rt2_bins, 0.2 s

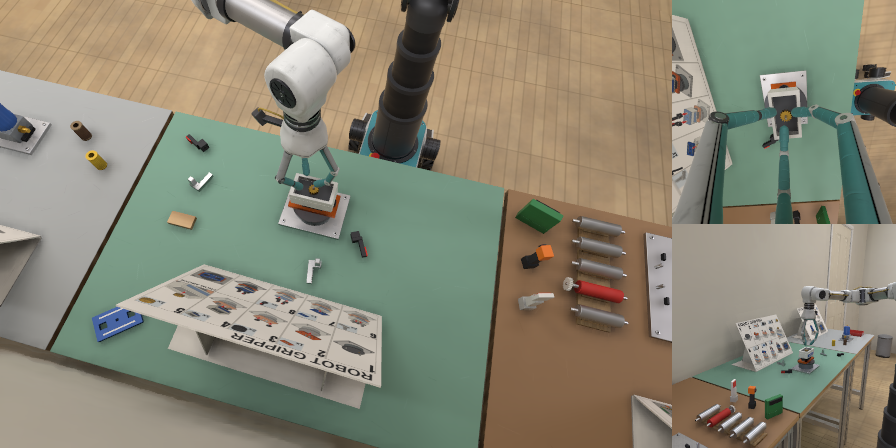R 549 -145 155, 0 0 -100, -83 55 0, 26, tips 0 -20 200, 17 10 200, -17 10 199. Base. Camera 924 12 875, -38 -9 -92, -29 96 2

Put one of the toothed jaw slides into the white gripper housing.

0 130 104 130 127 128 69 216 128 128 128 128 128 128 128 128 128 128 128 128
